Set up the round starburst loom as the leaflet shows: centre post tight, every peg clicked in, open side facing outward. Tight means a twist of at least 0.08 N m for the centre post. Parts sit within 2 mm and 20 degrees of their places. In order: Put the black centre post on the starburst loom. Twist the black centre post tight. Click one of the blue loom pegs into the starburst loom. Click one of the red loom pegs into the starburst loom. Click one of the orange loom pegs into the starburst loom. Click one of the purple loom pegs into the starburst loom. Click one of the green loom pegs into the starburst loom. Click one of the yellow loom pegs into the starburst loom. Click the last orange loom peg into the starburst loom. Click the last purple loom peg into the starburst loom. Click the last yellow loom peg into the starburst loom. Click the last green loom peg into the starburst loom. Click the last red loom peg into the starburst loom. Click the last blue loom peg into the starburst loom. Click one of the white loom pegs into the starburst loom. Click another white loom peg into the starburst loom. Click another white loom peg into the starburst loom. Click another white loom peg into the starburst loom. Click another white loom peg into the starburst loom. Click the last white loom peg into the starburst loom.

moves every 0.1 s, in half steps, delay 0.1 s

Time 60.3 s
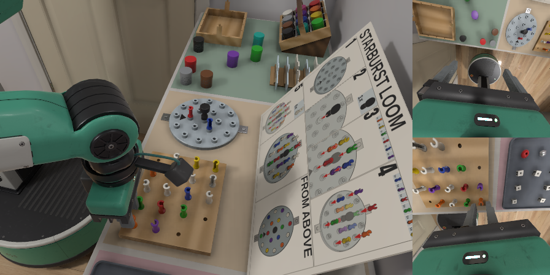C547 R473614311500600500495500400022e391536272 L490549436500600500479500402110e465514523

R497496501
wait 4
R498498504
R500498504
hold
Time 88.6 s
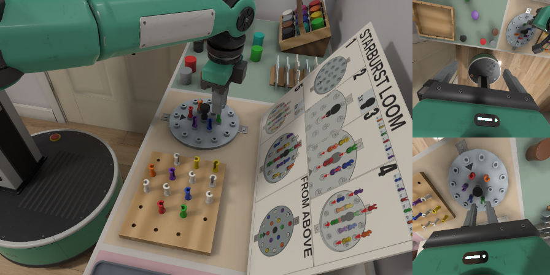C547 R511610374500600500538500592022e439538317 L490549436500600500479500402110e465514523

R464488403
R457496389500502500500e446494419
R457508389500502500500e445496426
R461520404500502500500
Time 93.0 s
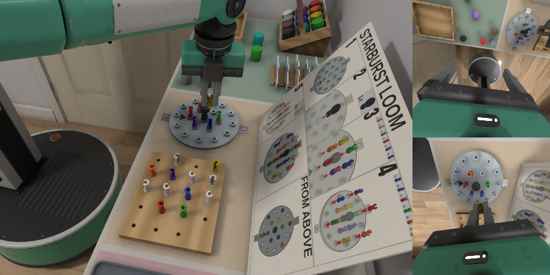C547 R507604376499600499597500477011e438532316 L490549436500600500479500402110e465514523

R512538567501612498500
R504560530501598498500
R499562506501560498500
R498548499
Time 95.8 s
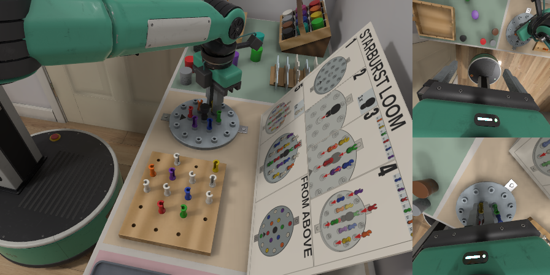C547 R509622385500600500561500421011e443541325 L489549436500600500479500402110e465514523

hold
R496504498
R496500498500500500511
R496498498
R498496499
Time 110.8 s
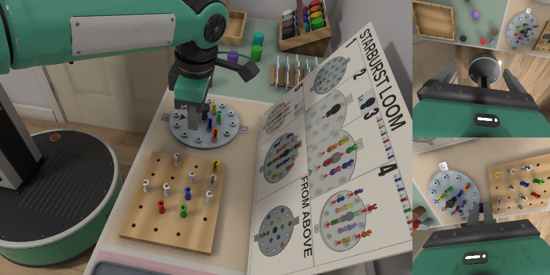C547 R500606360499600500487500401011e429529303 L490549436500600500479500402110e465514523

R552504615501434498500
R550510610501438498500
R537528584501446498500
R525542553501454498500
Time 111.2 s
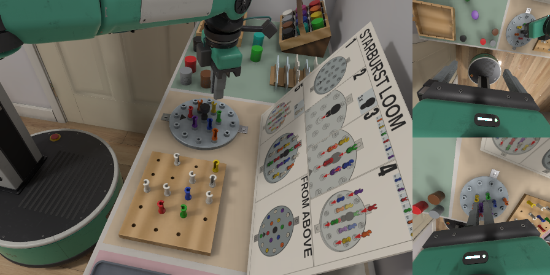C547 R511608384499600500535500406011e442534325 L490549436500600500479500402110e465514523

R510546522501462498500
R500538504501472498500
R496522498501486498500
hold
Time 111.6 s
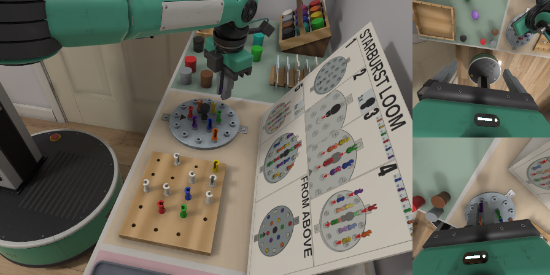C547 R515616392500600500560500420011e445540333 L490549436500600500479500402110e465514523

hold
hold
hold
R499498497
R498498495
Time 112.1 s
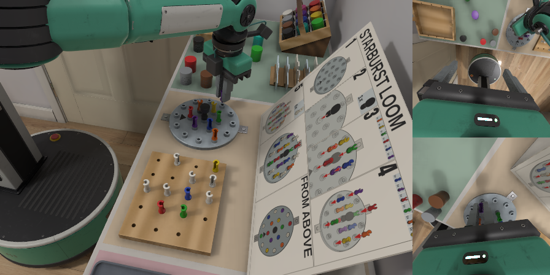C547 R515618392500600500561500421011e445541333 L490549436500600500479500402110e465514523

hold
hold
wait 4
R498502499
R498506499
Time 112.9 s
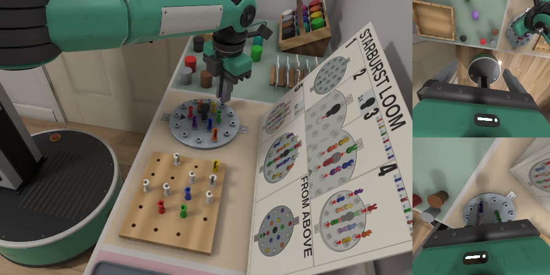C547 R515618391500600500561500421011e445541332 L490549436500600500479500402110e465514523

R496510498
R496510498
R498512499
R498514499
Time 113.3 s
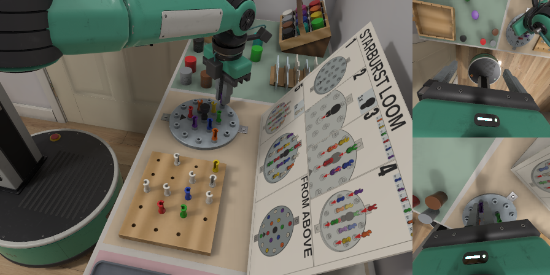C547 R515620391500600500561500421011e445542333 L490549436500600500479500402110e465514523

R498518499
R496520498
R496518498
hold
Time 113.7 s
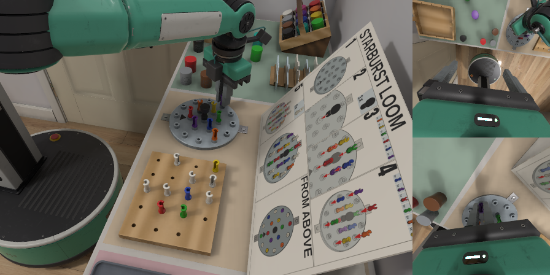C547 R515621391500600500561500421011e445543333 L489549436500600500479500402110e465514523

R496512498
hold
R496510498
R496504498
R496500498499500502511
R496498498
hold
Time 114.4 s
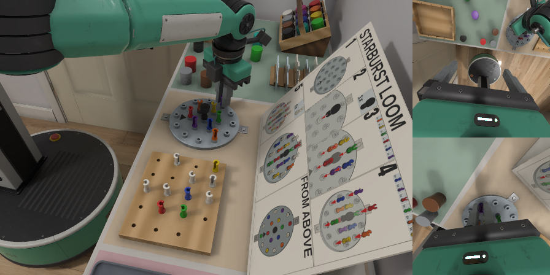C547 R515622391500600500561500421022e446543333 L490549436499600500479500402110e465514523

hold
R496494498
R498482499
R498466499
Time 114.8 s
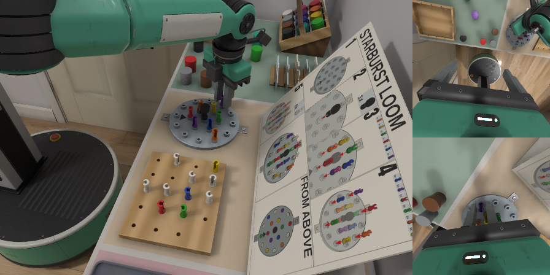C547 R515621391500600500561500421022e445542333 L490549436500600500479500402110e465514523

R497448497
R495438487
R492452459
R491470426
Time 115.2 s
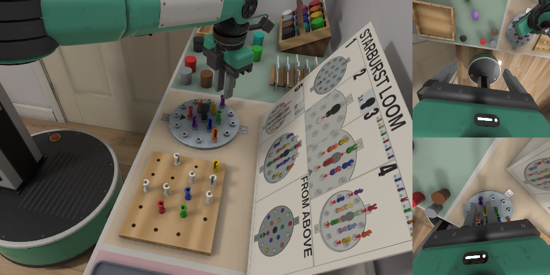C547 R515610389500600500561500421022e444536329 L490549436500600500479500402110e465514523

R487488396500502500500e468488429
R485494380e460492421
R483498370e460496423
R484500373
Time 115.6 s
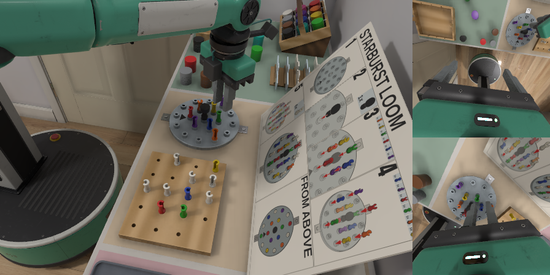C547 R512608367500600500561500420022e436534312 L490549436500600500479500402110e465514523

R486508382500502500500
R486520398
R490528432
R494528464
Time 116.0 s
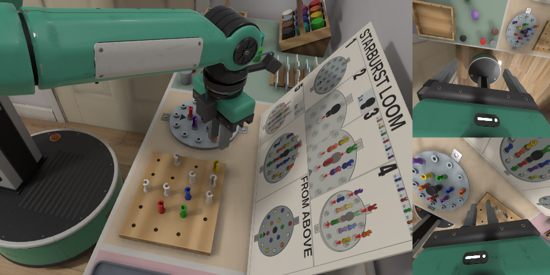C547 R510610346500600500560500420022e430535302 L489549436500600500479500402110e465514523

R497516488
R498504499
hold
hold
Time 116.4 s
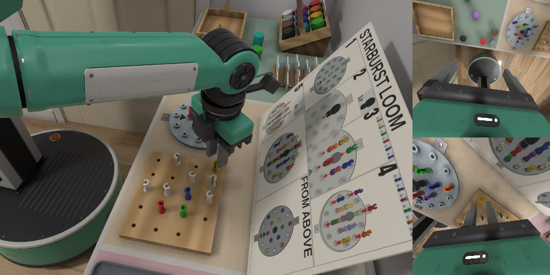C547 R510614341500600500560500420022e428537300 L490549436500600500479500402110e465514523

hold
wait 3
R498498504
hold
R497498501
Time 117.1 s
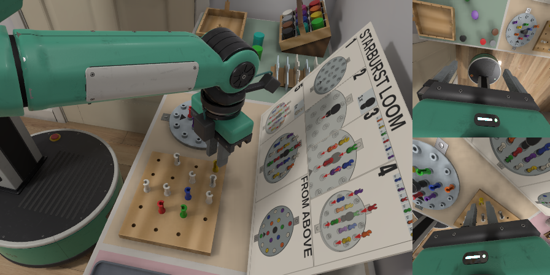C547 R510614342500600500560500420022e428537301 L490549436500600500479500402110e465514523

hold
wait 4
R498508499
R498518499
R497528501
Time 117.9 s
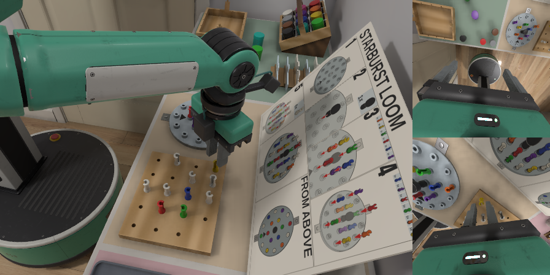C547 R510616342500600500560500420022e428538301 L490549436500600500479500402110e465514523

R497530501
R497524501
R498516499
R498508499
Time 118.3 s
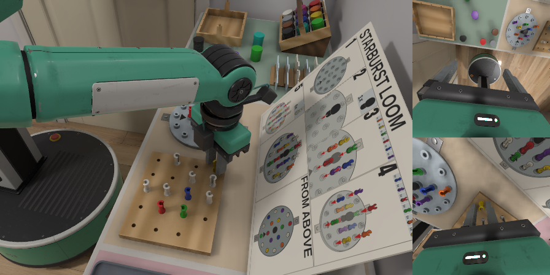C547 R509621342500600500560500420022e429541301 L490549436500600500479500402110e465514523

hold
hold
R497496501500500500478
hold
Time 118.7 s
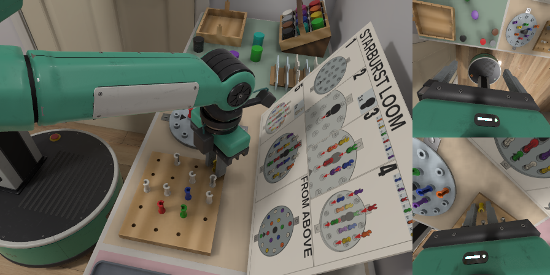C547 R509622342500600500560500420022e429542301 L490549436500600500479500402110e465514523

hold
hold
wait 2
R500482500
R497466503
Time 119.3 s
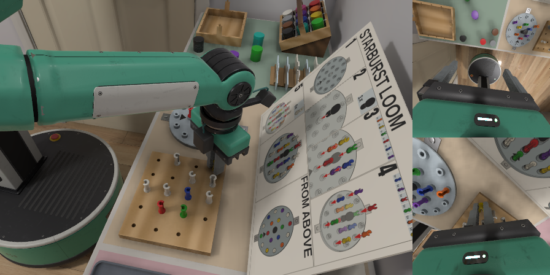C547 R509622342500600500560500420011e429541301 L490549436500600500479500402110e465514523

R486446516
R472440534
R454452565
R437476588500498500500e502478505
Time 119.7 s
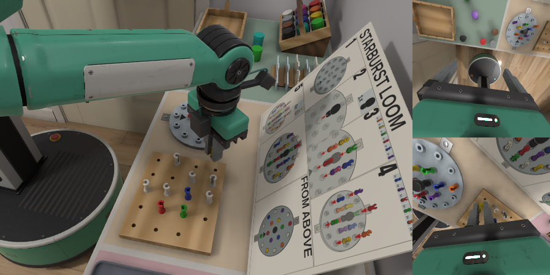C547 R506611346500600500560500420011e427535300 L490549436500600500479500402110e465514523

R435506594e510492513
R443528580e514506517
R462538551
R481534522
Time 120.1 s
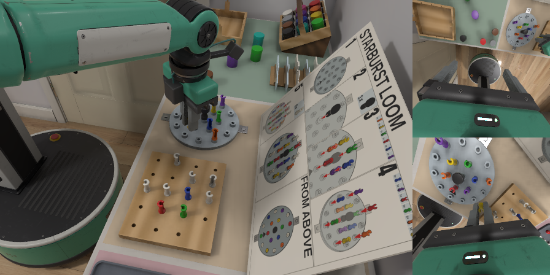C547 R494614364500600499561499421011e429534302 L490549436500600500479500402110e465514523

R493520506
hold
R498498499500498500500
hold
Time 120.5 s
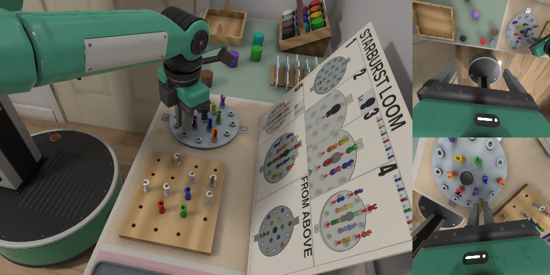C547 R493618366500600500561500420011e429536302 L490549436500600500478500402110e465514523

hold
hold
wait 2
R497502501
R498508499
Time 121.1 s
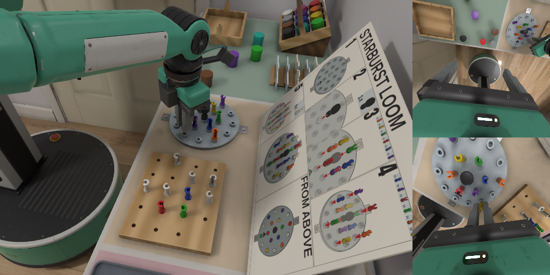C547 R493618366500600500561500421011e429536302 L490549436500600500479500402110e465514523

R498512499
R498512499
R497512501
R497514501
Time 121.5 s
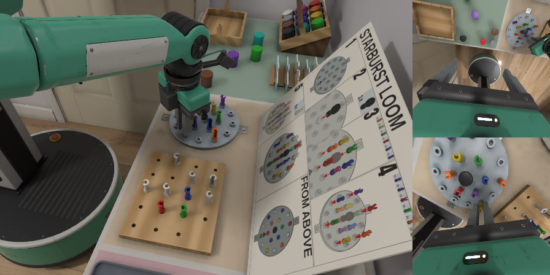C547 R493620366500600500561500421011e430537302 L489549436500600500479500402110e465514523

R497518501
R498520499
R498518499
R498512499
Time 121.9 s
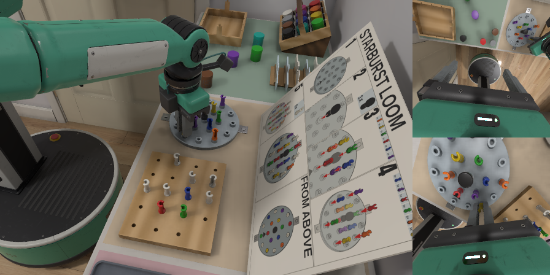C547 R493621366500600500561500421011e430538303 L489549436500600500479500402110e465514523

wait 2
R496506498
R496500498500500500511
hold
R498498499
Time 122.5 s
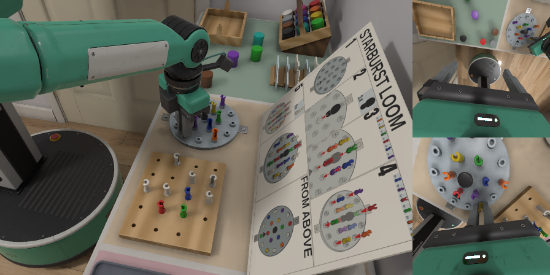C547 R493622366500600500561500421022e430538302 L490549436499600500479500402110e465514523

R497496501
R497494501
R497482501
R498466499500502500500
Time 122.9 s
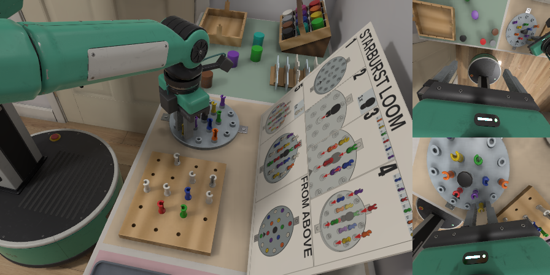C547 R493621366500600500561500421022e430538302 L490549436500600500479500402110e465514523

R499448497500510500500
R498438490500518500500
R499450462500524500500
R501470428500528500500
